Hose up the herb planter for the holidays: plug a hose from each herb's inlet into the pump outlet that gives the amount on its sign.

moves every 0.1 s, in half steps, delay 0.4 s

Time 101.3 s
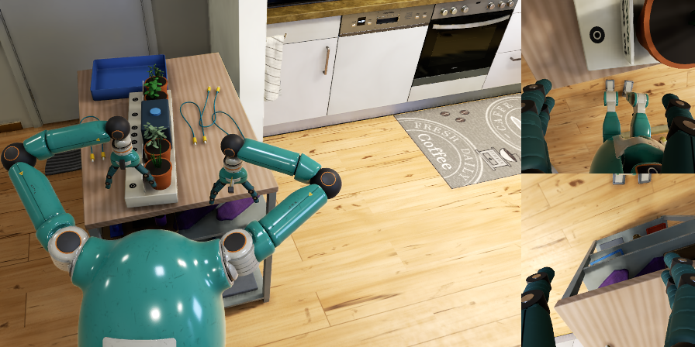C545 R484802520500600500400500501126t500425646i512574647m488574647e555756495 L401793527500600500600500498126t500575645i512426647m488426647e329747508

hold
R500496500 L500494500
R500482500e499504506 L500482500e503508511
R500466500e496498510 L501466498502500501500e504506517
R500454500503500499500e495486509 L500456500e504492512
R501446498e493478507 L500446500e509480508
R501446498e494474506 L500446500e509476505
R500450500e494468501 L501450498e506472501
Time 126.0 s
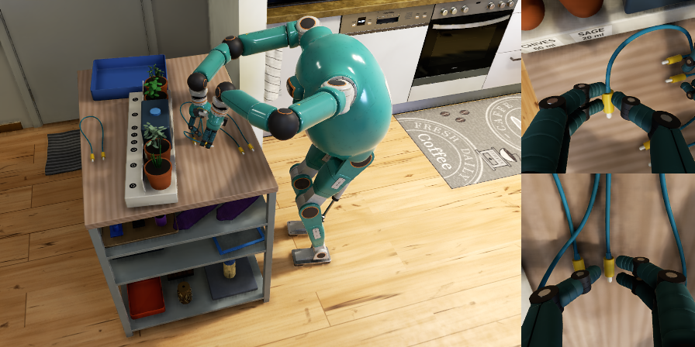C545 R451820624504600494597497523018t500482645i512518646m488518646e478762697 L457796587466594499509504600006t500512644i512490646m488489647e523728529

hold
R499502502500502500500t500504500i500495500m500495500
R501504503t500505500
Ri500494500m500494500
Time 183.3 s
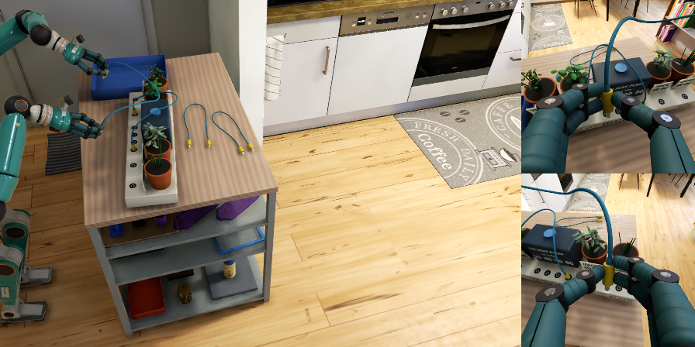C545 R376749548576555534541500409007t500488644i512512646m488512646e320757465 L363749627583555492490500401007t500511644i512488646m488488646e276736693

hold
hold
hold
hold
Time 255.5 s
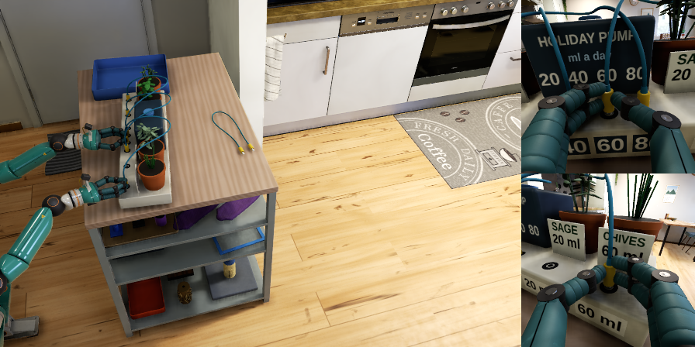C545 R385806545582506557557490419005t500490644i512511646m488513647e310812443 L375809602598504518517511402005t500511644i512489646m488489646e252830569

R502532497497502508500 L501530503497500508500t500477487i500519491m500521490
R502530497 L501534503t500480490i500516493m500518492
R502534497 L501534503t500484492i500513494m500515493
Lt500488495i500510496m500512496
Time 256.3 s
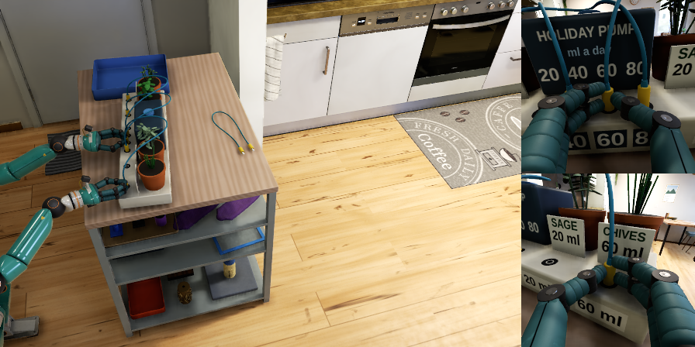C545 R385808545582506557557490419005t500490644i512512646m488513647e309813443 L375811602598504518517512402005t500511644i512489646m488489646e252830567

R502516501497500505500 L506504501499500502500
R502510501499500502500 L506498501500500500500t500498499
R503504502 L507492500
R501500503 L507490500
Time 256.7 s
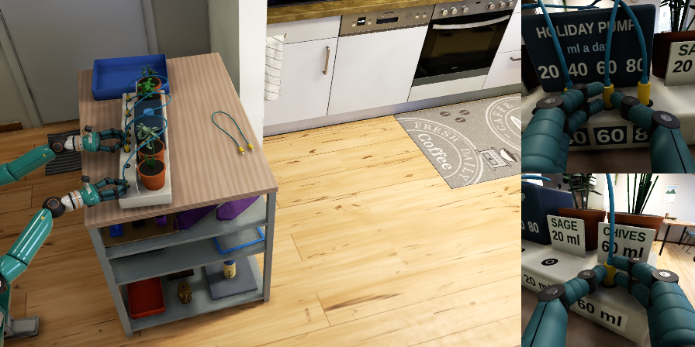C545 R385808545582506557557490419005t500490644i512512646m488513647e309813443 L375811602598505518517512402006t500511644i512487647m488489647e252830567

R501500503 L507490500499502497500
R501500503500498500500
hold
hold
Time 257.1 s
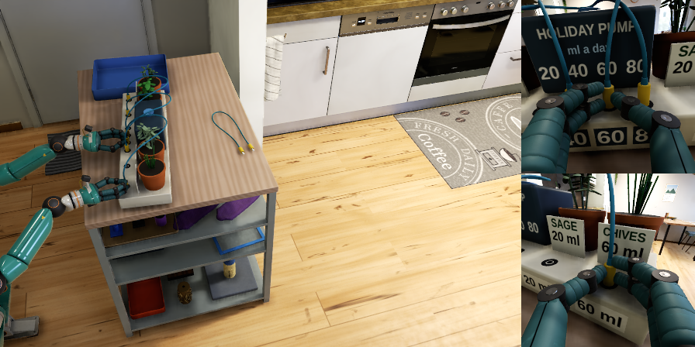C545 R385807545582507557557490418005t500490644i512512646m488513647e309813443 L375811603598505518517512402006t500511644i512487647m488490646e252831566

Ri500477488m500473486 Li500501499m500502499
Rt500520489i500484492m500481491 Lt500499500i500501500m500501500
Rt500503498i500498498m500496497 Lt500501500i500499500m500499500
Rt500490501i500507500m500506499 Lt500503500i500497500m500498500
Rt500488501i500509500m500507499 Lt500504500i500496500m500497500
Rt500487502i500509501m500507500 Lt500505500i500495500m500496500
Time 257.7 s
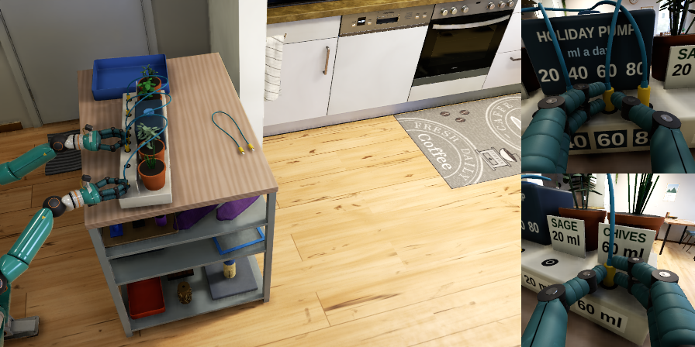C545 R385807545582507557558490419005t500490644i512512646m488513647e309813443 L375810603598504517517512402006t500512644i512489646m488489646e252830567

Rt500494501i500505501 Lt500507501i500493501m500491500
Rt500499500i500501500m500501500 Lt500505501i500495500m500493500
Ri500499500 Li500496500
Lt500502501m500499500
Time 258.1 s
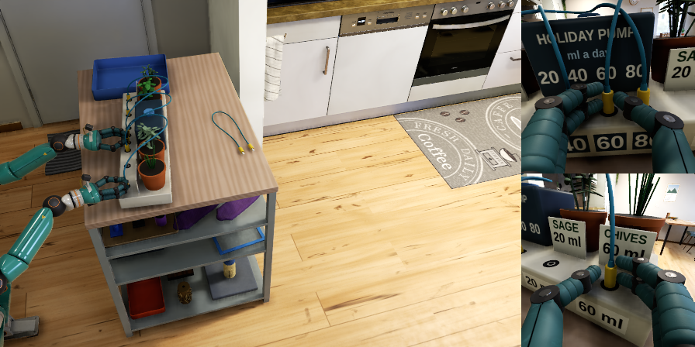C545 R385807545582506557558490419020t500481645i512518646m488518646e309813443 L376810602598504517517512402012t500515644i512486646m488486647e253830567

Rt500501500
Lt500501500
R499500497 L498500499
R494496494498500503500 L492496497500500504500
R487490490495500509500e517488484 L483490497499500509500
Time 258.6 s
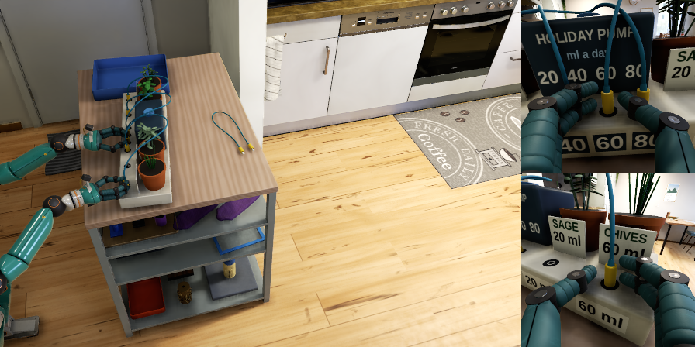C545 R385807545582507557558490419025t500478645i512521647m488521646e309813443 L376810602598504517517511402025t500521646i512480646m488479647e253830567

R476478485492500514500e526478476 L471478494498500515500
R467468477488500519500e530472474 L460466492496500521500
R462456470485502524500e535464474 L452448482497502528500
R464454463482502529500 L451438477498504534500
R476470466484500530500 L461446471499506532500e524480583
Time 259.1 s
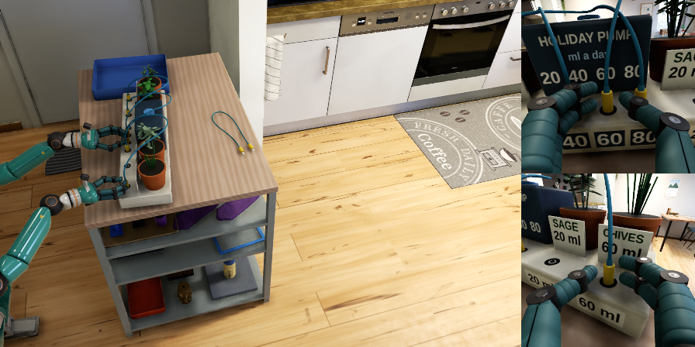C545 R384806544581511557558491419025t500479645i512520647m488521646e310812441 L373808602598508517516512402025t500521645i512479646m488479647e253830566

R490492470487502529500 L474460470499508532500e526474598
R497502475489504529500 L481468470502510532500
R502500471487504532500 L484456462501514533500e567454558
R502508459484506542500 L479450450500520542500e583428587
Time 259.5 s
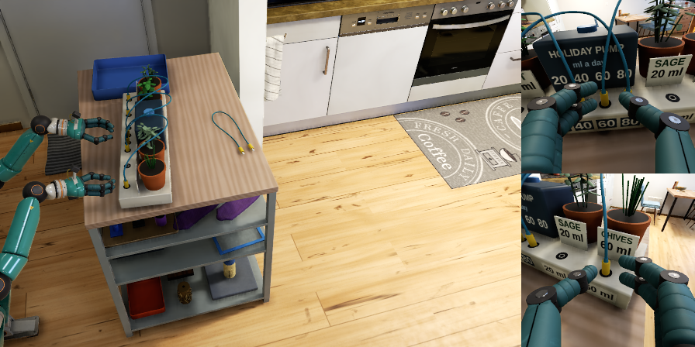C545 R376797536578532554559492420025t500479645i512520647m488521646e317805436 L364797598595528515512512401025t500521645i512479646m488479647e256829566

R503508453479508548500 L475440442498524548500e593396605
R502512452476510551500 L470440442497526550500e593378597
R502510452476510551500 L473438441494528551500e578356595
R502512452475510552500 L479442440493526550500e559344591
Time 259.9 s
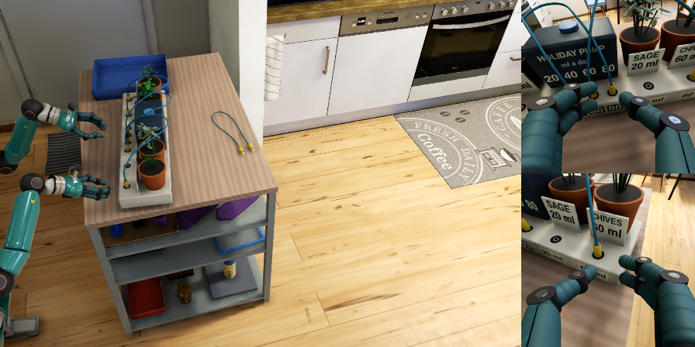C545 R375798530569554548558498419025t500479645i512520647m488521646e322799435 L359788590586550507500514401025t500521645i512479646m488479647e265822583

R504508451474512550500 L490444440489516548500e552344565
R502514452472512549500e528440515 L510458438488498546500e555360525
R504512451472512549500e532422506 L530466436489480545500e563372490
R507512450472514546500e530420509 L544472433491468544500e566380466
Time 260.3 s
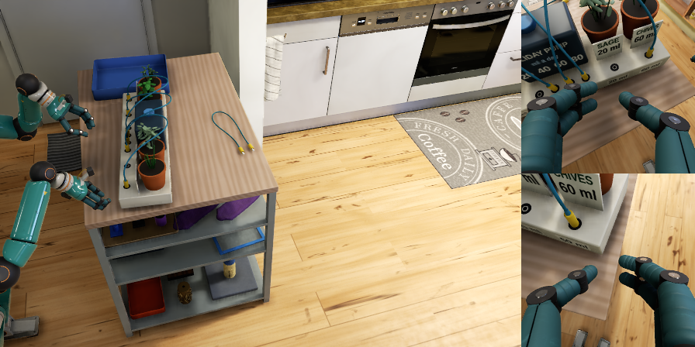C545 R376802519546583532552504415025t500479645i512520647m488521646e328791437 L353776576564577491476508403025t500522645i512479646m488480647e284798603

R504512455474514543500e521432515 L548474433495462542500e566386447
R502508466480510532500e514448518 L550474435499460539500e561390432
R502504478486506519500e508464514 L549474436503460537500e554394416
R502504489492502509500e503484507 L548474438504460535500e548400403
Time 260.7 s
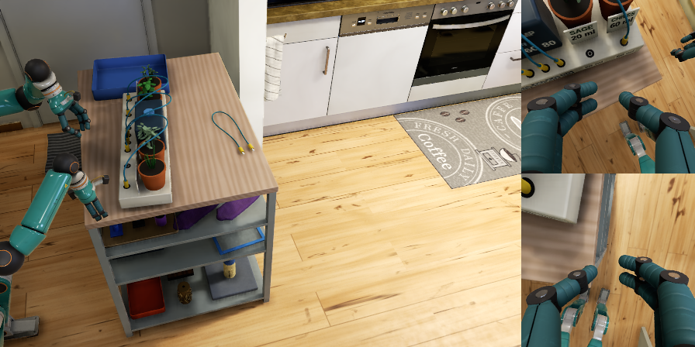C545 R376805508515598510543503410025t500479645i512520647m488521646e334778440 L356767562535593487481494402025t500522645i512479646m488480647e296767610

L543476442506464532500e535410397
L535482456507472523500e525430407
L522486472505480515500e513450430
L512496489503490507500
